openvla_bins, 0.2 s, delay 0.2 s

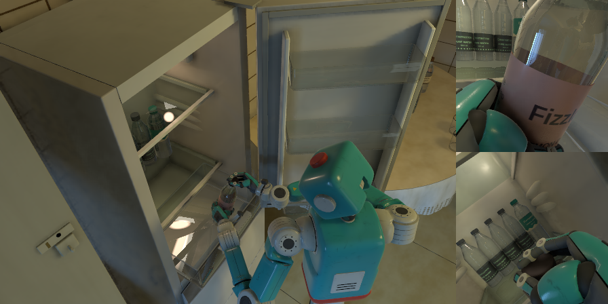R 8 94 1176, -98 11 -14, -18 -70 69, 4, tips 10 25 79, 15 34 79, 5 43 83, -8 33 42, -14 27 34. L -7 183 1272, 37 -28 89, 84 50 -19, 46, tips 8 -3 82, 12 -63 83, 1 -57 84, -10 -58 81, -20 -60 72. Camera 2143, -7 -72 -69

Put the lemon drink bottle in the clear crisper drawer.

128 128 128 124 135 135 0 128 128 129 128 129 129 128 128 128 128 128 128 128 128 128 127 128 129 134 114 116 123 128 128 128 128 128 128 128 128 128 128 128 128 128 128 128
